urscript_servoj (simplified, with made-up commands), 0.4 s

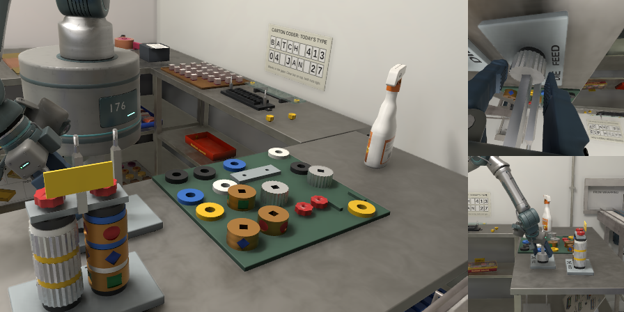R joints 55 60 83 42 58 -130, 479 -397 67, 35 48 -80, -73 67 9, 64. Torso joints 249. Camera 1083 -844 477, -48 78 -41, 83 55 7
servoj([0.9611, 1.0435, 1.4557, 0.7272, 1.0153, -2.2727])
rq_move(73)
set_torso([0.249])

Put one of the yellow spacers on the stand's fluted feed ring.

servoj([0.9611, 0.9025, 1.4969, 0.6921, 1.0888, -2.1946])
